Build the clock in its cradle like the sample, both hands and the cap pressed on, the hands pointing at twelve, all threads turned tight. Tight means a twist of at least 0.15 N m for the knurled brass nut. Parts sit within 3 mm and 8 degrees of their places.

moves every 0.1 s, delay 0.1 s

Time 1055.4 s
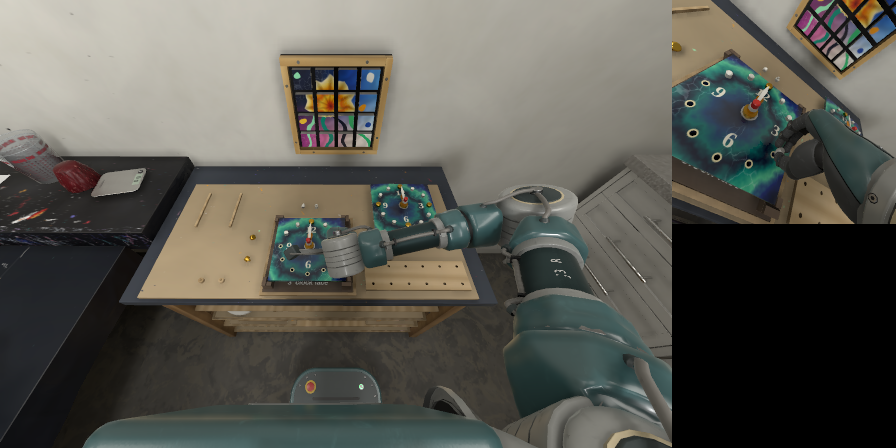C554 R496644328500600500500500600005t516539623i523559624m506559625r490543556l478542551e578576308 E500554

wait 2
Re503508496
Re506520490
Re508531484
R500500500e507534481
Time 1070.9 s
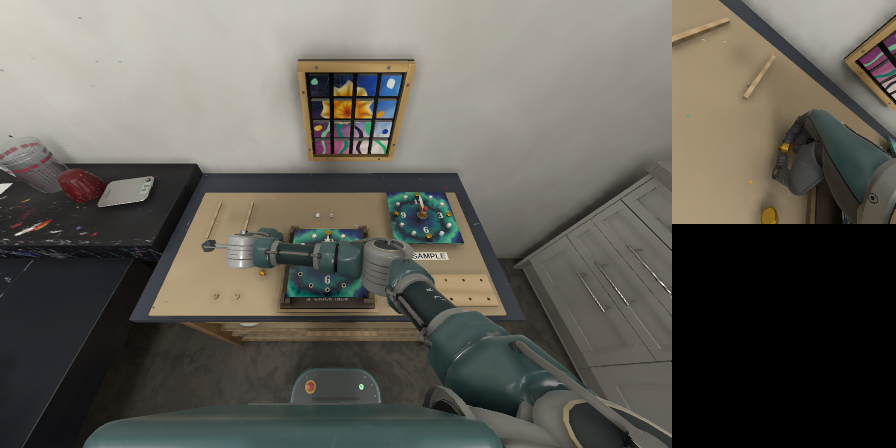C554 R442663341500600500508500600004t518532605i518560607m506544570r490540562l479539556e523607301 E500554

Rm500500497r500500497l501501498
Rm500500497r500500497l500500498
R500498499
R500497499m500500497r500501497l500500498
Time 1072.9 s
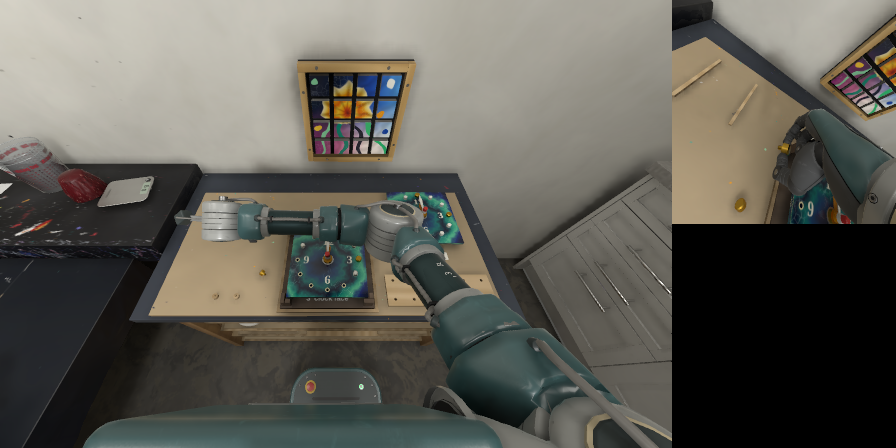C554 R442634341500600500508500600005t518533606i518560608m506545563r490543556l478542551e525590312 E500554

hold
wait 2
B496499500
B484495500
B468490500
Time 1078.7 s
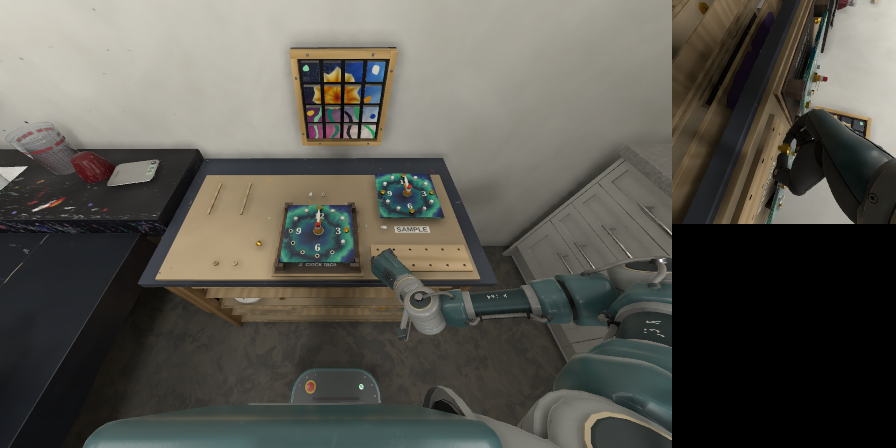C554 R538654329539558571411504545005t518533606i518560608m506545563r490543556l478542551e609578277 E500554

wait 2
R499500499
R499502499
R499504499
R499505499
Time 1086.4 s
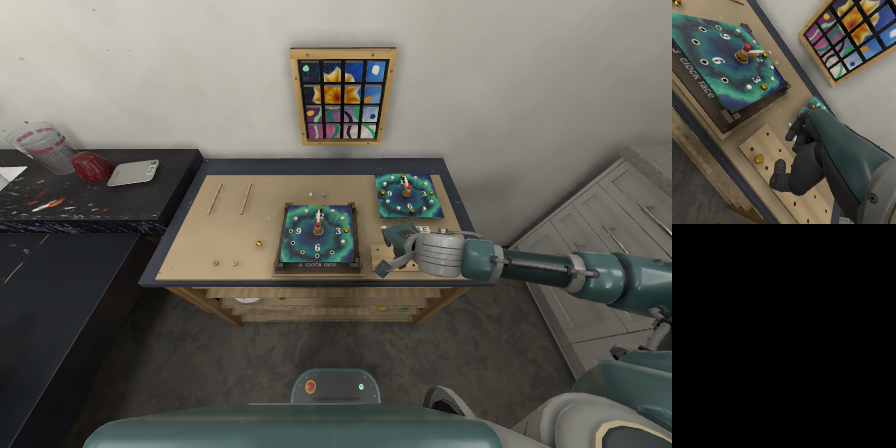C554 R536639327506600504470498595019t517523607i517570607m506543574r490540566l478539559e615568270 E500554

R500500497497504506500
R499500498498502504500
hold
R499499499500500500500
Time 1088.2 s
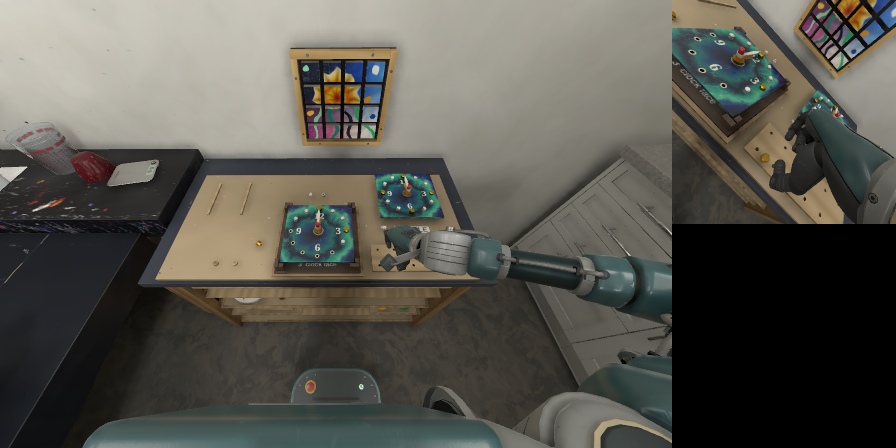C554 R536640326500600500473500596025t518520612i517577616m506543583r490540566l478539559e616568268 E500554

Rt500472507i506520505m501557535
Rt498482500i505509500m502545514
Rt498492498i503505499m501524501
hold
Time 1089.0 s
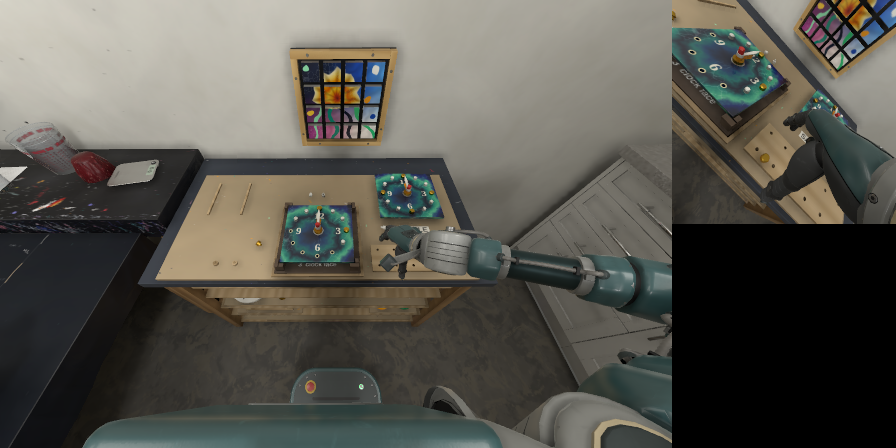C554 R536640326500600500473500596096t515487623i524606624m506607625r490540566l478539559e616568268 E500554

R499502499500502500500t500513501i500485501m500487500
R499504499500503500500t499514500i500488500m500487500
R499505499500504500500t499513500i500489500m500487500
R499505500500505500500t500513500i500488500m500488500
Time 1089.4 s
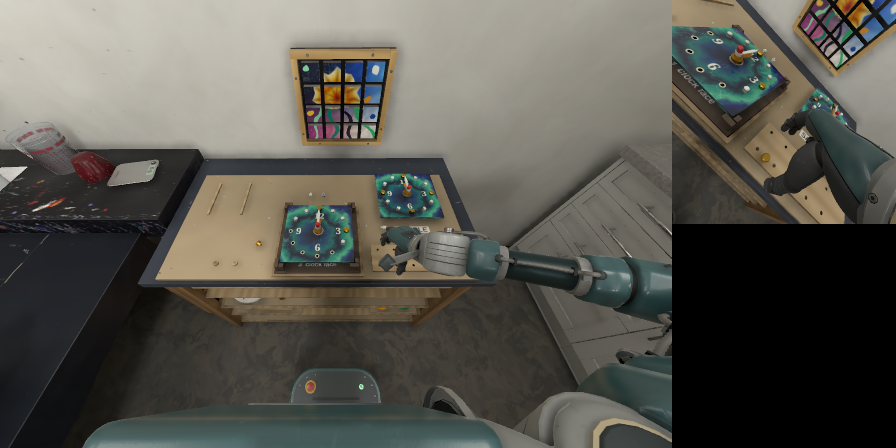C554 R536641326500600500476500597076t515502624i524592625m506594625r490540566l478539559e616569268 E500554

R499505500500505499500t500512500i500488500m500488500
R499506499500505499500t500511500i500488500m500488500
R499507499500505500500t500510500i500489500m500488500
R499507499501505500500t500503500i500495500m500495500
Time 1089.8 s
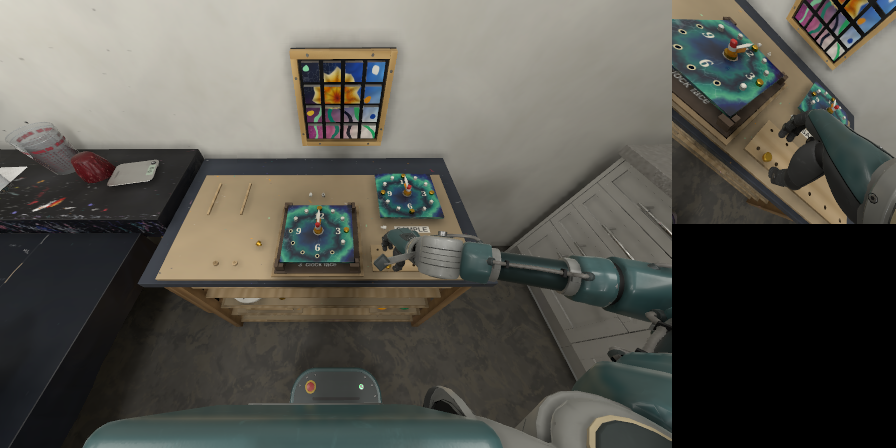C554 R536643326500600500483500598046t515517624i524577625m506579625r490540566l478539559e614571270 E500554

R499507499501505500500t500502500i500497500m500496500
R499507499500505500500t500498500m501500500
R499506500500505500500t500503500i500497500m500498500r500500499
R499505500500504500500t500502500i500499500m500498500r500500501
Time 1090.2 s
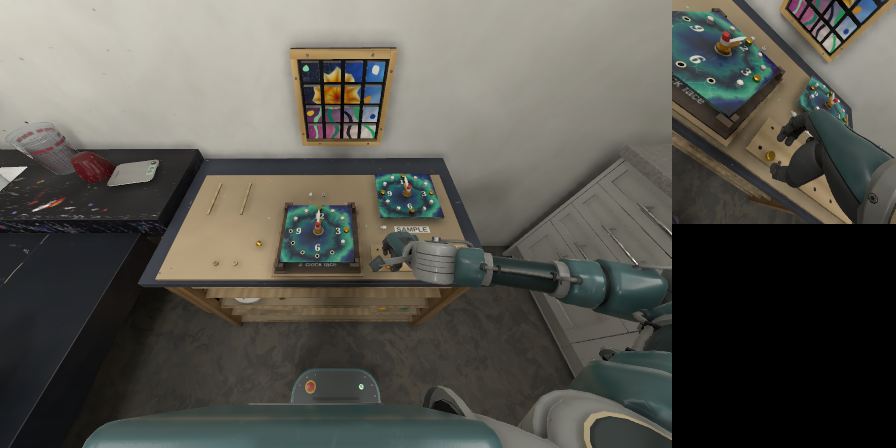C554 R536646326500600501490499599035t515521624i524570625m506572625r490540566l478539559e613573271 E500554

R499505499500504500500t500503500i500498500r500499500
R499505499500504500500t501508498i500497499m500496499r500500498l501500499
R499504499500503499500t500501500i500501500m500499500r500501500l501500500
R499503499500503499500r500500501l500500501
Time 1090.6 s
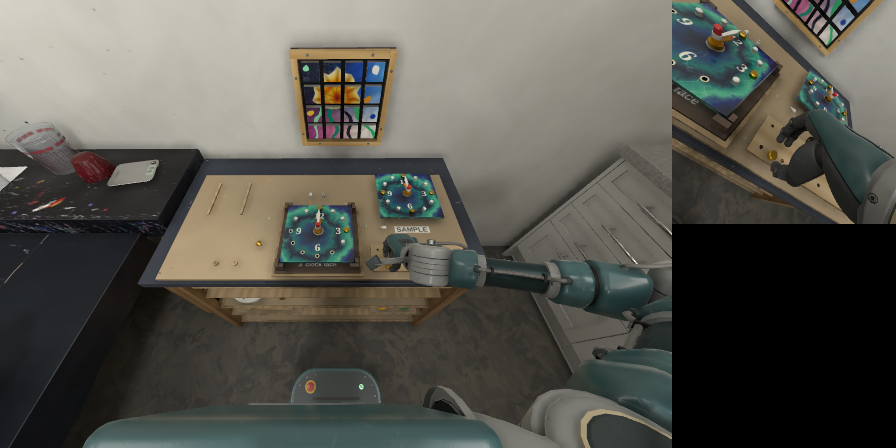C554 R536649326499600501496499600026t515527623i524567625m506568624r490540565l479539559e612575273 E500554

R499503499500503500500m500502501
R499503499
hold
hold
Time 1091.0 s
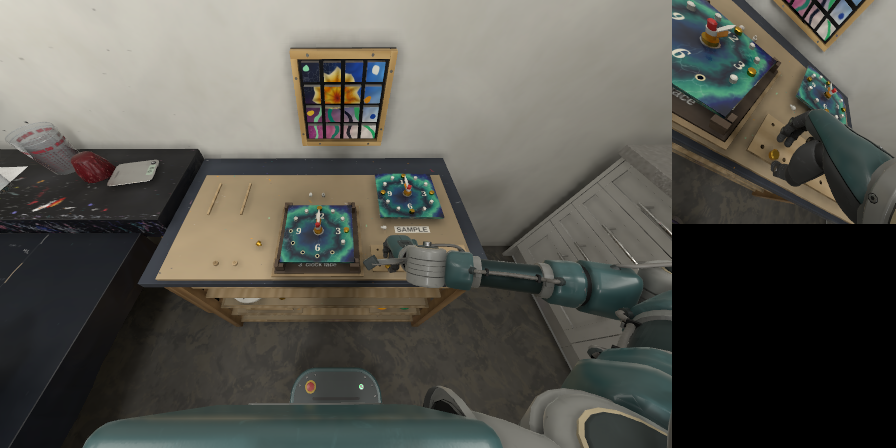C554 R536650326500600500500500600030t515524624i524569625m506570625r490540566l478539560e612576273 E500554

R499499499
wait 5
R499505499t500502500i500497500m500497500e499499502
R499511499499500499500t500505499m500498499r500500499l501500499
R499512500t500502500i500498500m500498500l501500500
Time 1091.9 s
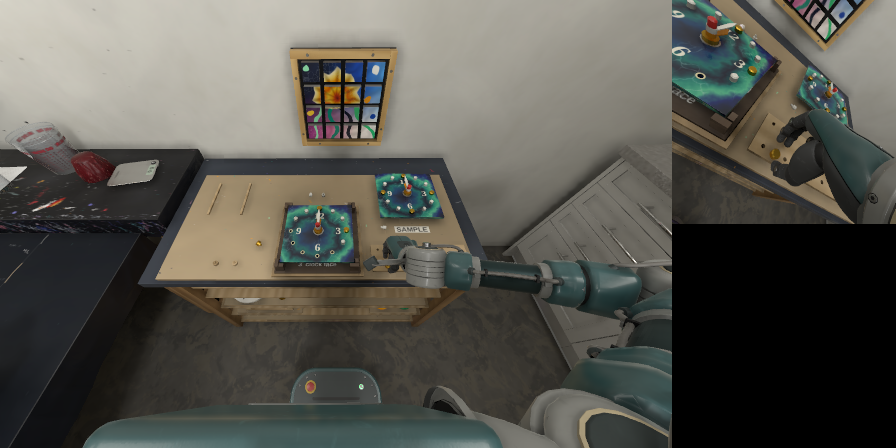C554 R536652326500600500499500600026t515526624i524567625m506568625r490540566l479539560e611576274 E500554

R499510499t500503500i500498500m500498500
Rt501507499i500496499m500496499r500501498l500500498
Rt500499500i500501500m500499500r500500501l499500500
Ri500502500r500500501l500500501
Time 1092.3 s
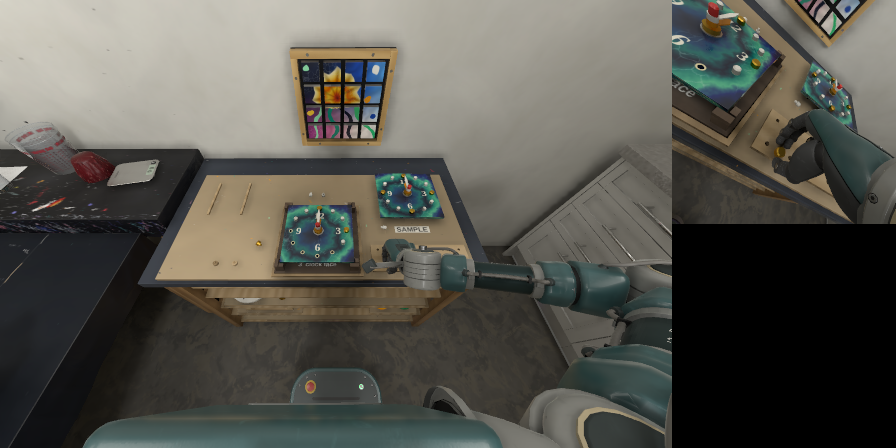C554 R536655326500600500499501600019t516531624i524565625m506565625r490540565l479539558e610578274 E500554

hold
Rm500501500
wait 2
Rt500504500i500496500m500495500
Rm500496500
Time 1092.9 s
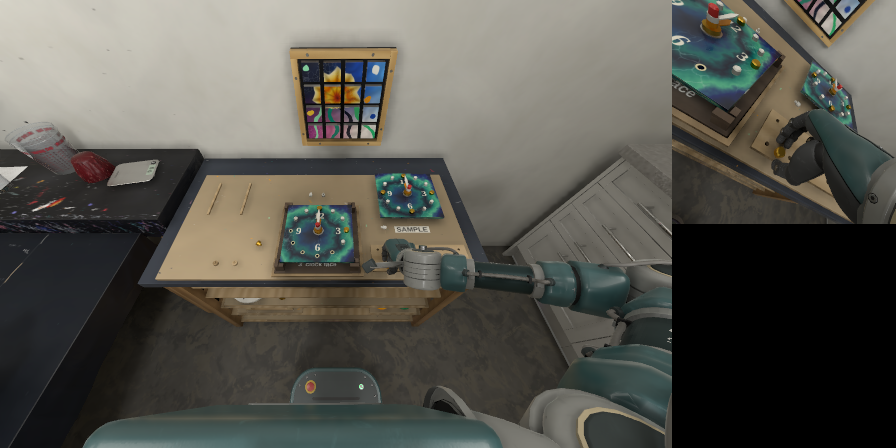C554 R536655326500600500499500600023t515528624i524566625m506566625r490540566l479539560e611578274 E500554

Rt500504500i500495500m500495500
Rt500503500i500495500m500495500
Rt500503500i500495500
Rt500503500i500495500m500495500
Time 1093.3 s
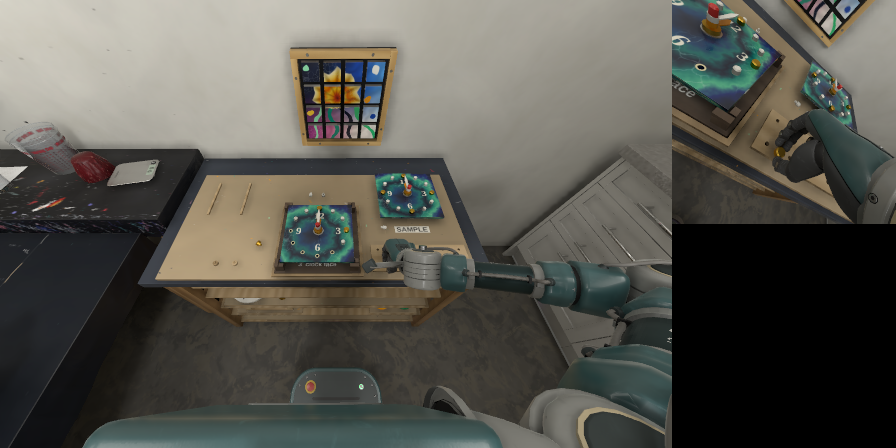C554 R536655326500600500499500600013t515532624i524560625m506560625r490540566l479539560e611578274 E500554

Rt500499500m500501500
Rt500506498i499498499m500497498r500500499l500500499
Rt501513496i499496498m500495497r500500497l500500497
Rl501500497
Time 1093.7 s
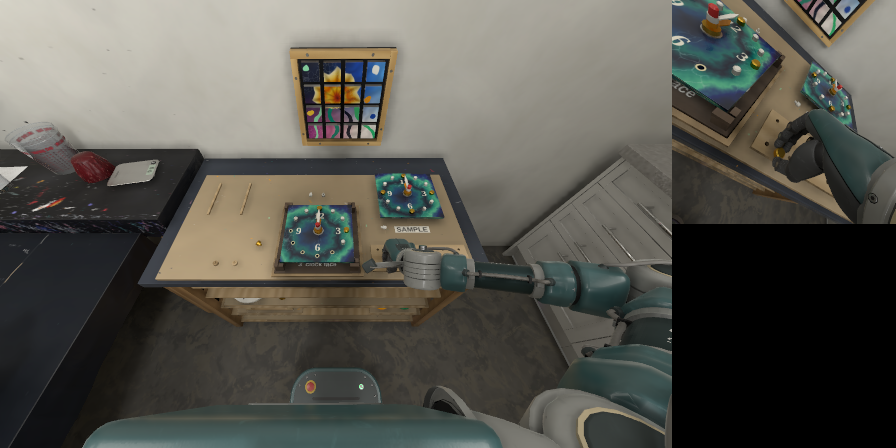C554 R536655326500600500499500600011t515533624i524558625m506559625r490540565l479539559e611578274 E500554

Ri499495498m500494498r500500497
Rr500500497l501501497
R499498499i499494498r500500497
R499496499r500500497l500500498
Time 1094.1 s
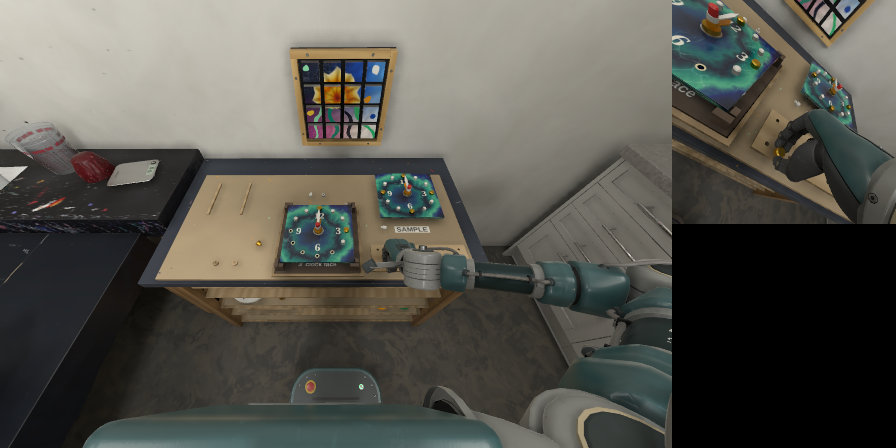C554 R536655326500600499499501600010t515533624i524558625m507559625r490540561l479540555e611578274 E500554

R499493500t501512496r500500497l500500498
R499489500l500500498
R494488501m499493497r500501498l500501498
R486489504t501512496
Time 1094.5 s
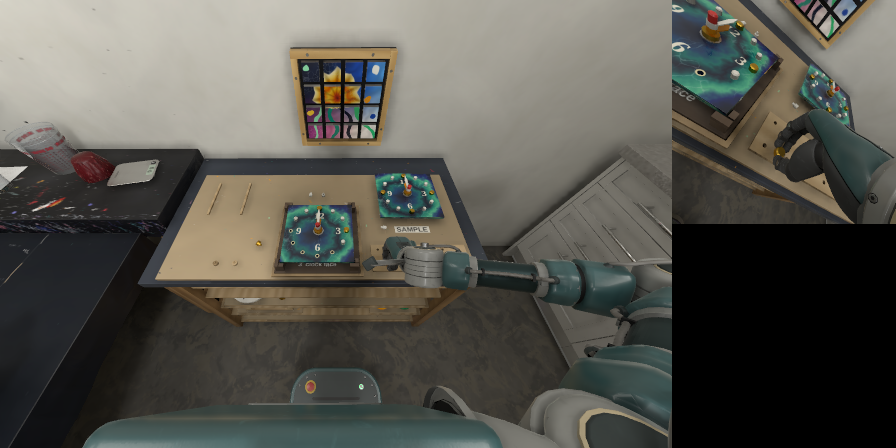C554 R536651326500600500499500600010t515533624i524558625m507559625r490540558l479540553e611577274 E500554

R473489508t501513496i498494498r499501499l500501499
R463486513i498493498r499501499l500501499e477507532
R452484516e467508541
R444481520r500501499e458508546
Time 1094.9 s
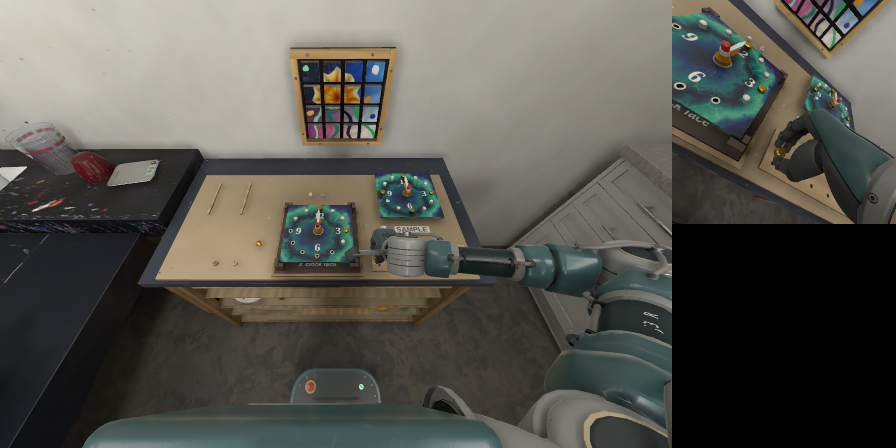C554 R525647330500600500499500600010t515534624i524558625m506559625r490541557l478541551e605579282 E500554

R437480522e450506548
R435481523e444505545
R434482523e440503540
R434483522e439502534
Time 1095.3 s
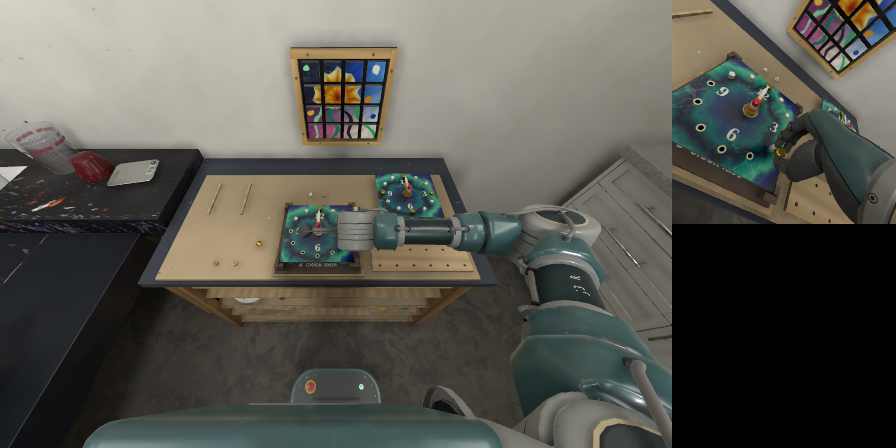C554 R496638341501600499499501600010t515534624i524558625m506559625r490542556l478542551e579582305 E500554

R435491522e439502527
R439504521e441506519
R447515518t501514495i499492497m500492496r500501499e447509511
R456519515t501515495e456511505
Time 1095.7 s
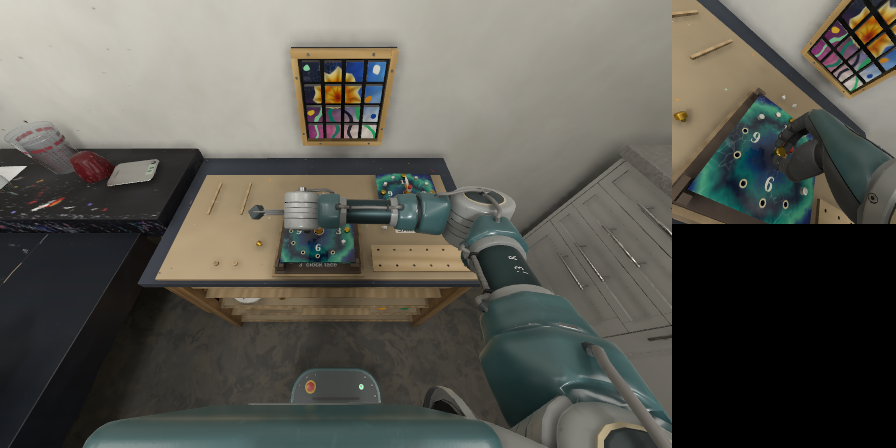C554 R472638349501600499500501600010t515534624i524558625m506558625r490542556l478542551e555584314 E500554

R468517511e467509502
R478513508
R487509504
hold
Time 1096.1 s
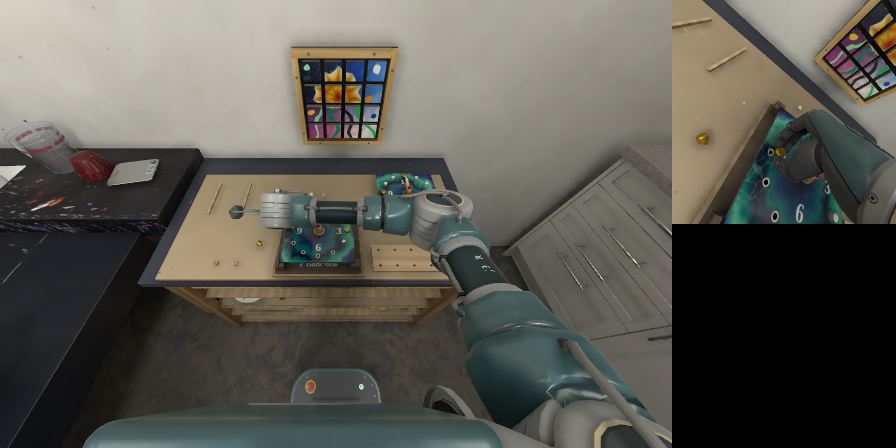C554 R461644353501600499500501600009t515534624i524558625m506558625r490543556l478542551e544586315 E500554

hold
hold
hold
hold
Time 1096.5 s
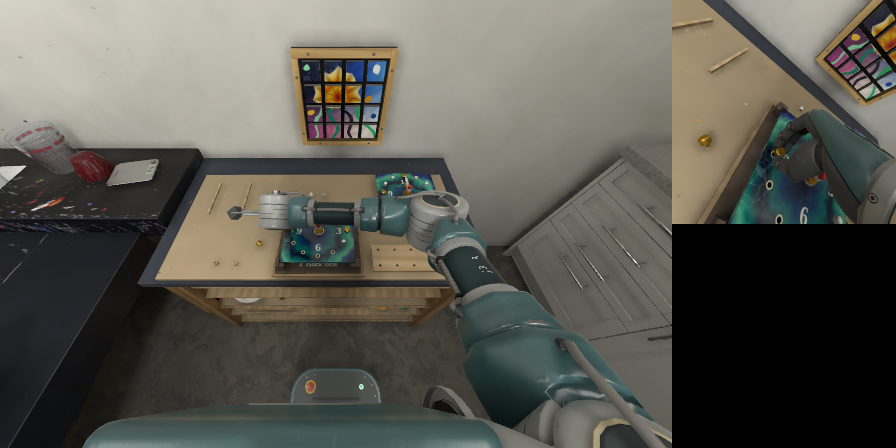C554 R461644353500600500499500600009t515533624i524558625m506558625r490543556l478542551e544586314 E500554

R499501500
R499502500
R500503499
R500503499
R500504499
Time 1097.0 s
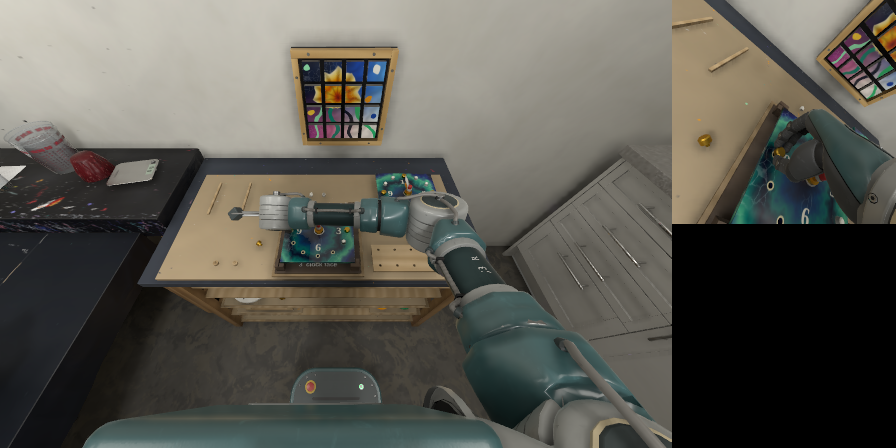C554 R461645353500600500499500600009t515533624i524558625m506558625r490543556l478542551e544587314 E500554

R499504499
R499504499
R499503499
hold
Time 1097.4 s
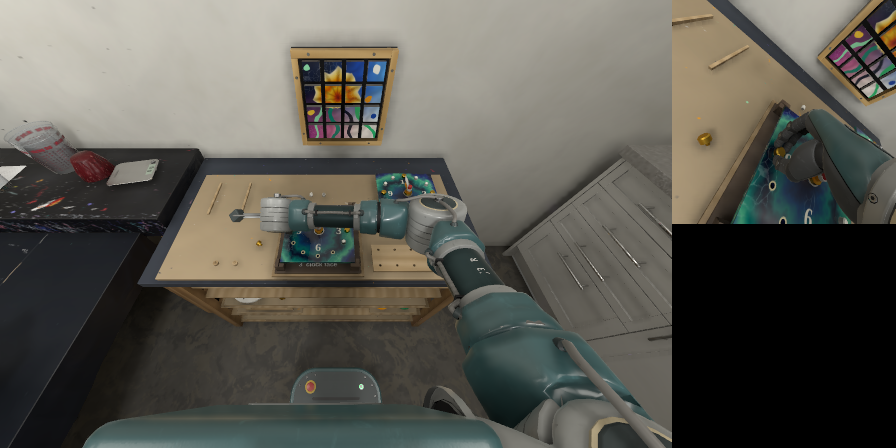C554 R461647353500600500499500600009t515533624i524558625m506558625r490543556l478542551e544588314 E500554

hold
hold
R499500499t500508498i499496499m500496499
R499501499t500501500i500499500m500499500
Rt500499500i500501500m500501500
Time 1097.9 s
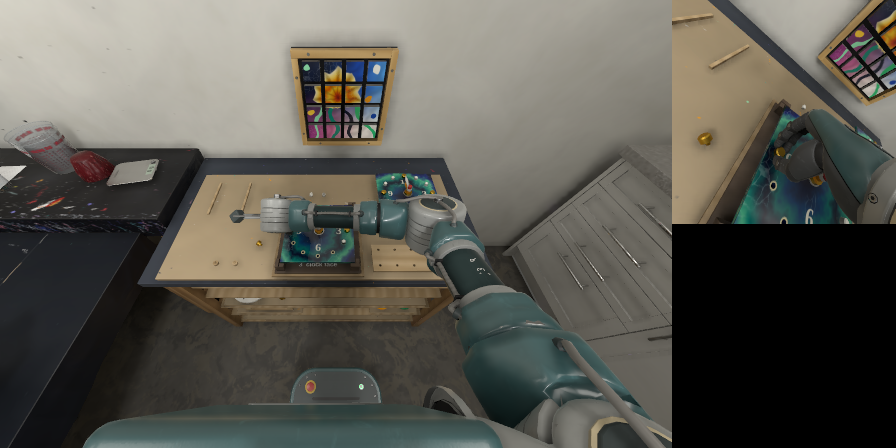C554 R461647353500600500499500600011t515533624i524558626m506559626r490543556l478542551e544588314 E500554

Rt500499500i500502500m500502500
R500500499t500499500i500503500
Rt500498500i500503500m500503500
Rt500491500i500511500m500511500r500499504l500500502
